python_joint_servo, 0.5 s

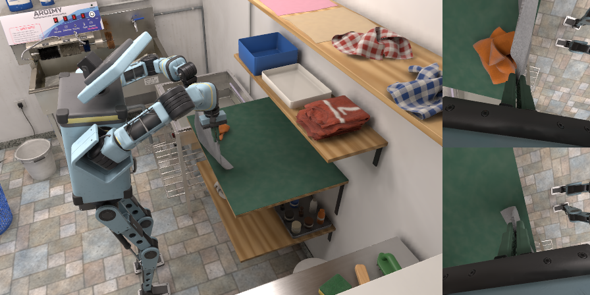R joints 134 11 -132 92 -59 67 151, 468 -106 1082, 4 -17 -99, -100 -1 -4, 4. L joints 92 40 -74 109 -98 100 156, 449 178 1085, 12 0 -99, -99 0 -12, 4. Torso joints 511. Base. Camera 156 -1357 2092, 20 75 -64, 95 -30 -5
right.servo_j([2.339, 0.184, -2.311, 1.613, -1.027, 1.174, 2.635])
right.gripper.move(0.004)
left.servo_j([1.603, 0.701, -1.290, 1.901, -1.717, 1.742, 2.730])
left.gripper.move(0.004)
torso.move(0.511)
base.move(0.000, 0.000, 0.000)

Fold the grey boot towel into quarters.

right.servo_j([2.321, 0.195, -2.335, 1.749, -1.046, 1.109, 2.722])
right.gripper.move(0.006)
left.servo_j([1.535, 0.749, -1.310, 2.038, -1.750, 1.710, 2.817])
left.gripper.move(0.000)
